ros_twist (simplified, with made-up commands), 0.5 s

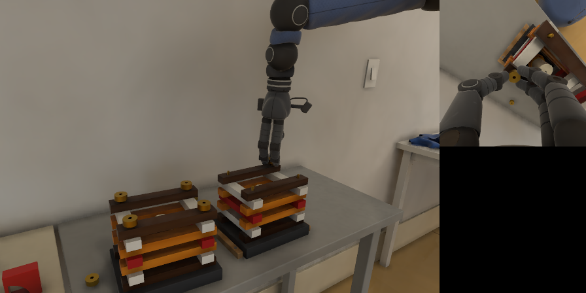R 672 -308 178, 1 0 -100, -34 94 0, 13, tips 0 -18 176, 15 17 177, -15 17 178. Base. Camera 261 379 456, 63 -72 -31, -75 -66 2

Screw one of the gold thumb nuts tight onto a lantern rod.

twist: {linear: {x: -0.005, y: 0.002, z: 0.002}, angular: {x: 0.02, y: 0.01, z: -1.78}}
gripper: {position: 0.000}
thumb: {thumb_x: 0.000, thumb_y: 0.005, thumb_z: -0.003}
index: {index_x: 0.000, index_y: -0.004, index_z: -0.002}
middle: {middle_x: 0.000, middle_y: -0.003, middle_z: -0.001}
cmd_vel: {linear: {x: 0.000, y: 0.000}, angular: {z: 0.000}}
